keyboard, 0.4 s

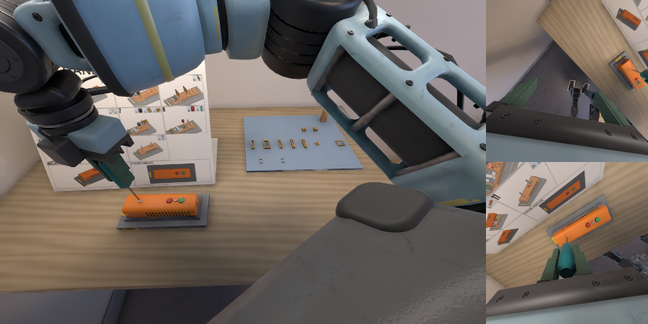R -228 263 202, 0 100 0, 96 0 -28, 25. L -416 145 18, 0 100 0, 83 0 56, 110. Base. Head -34 48. Camera 410, 0 74 67, 100 0 0

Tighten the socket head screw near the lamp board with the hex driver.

R> d1 s1 q45 x24
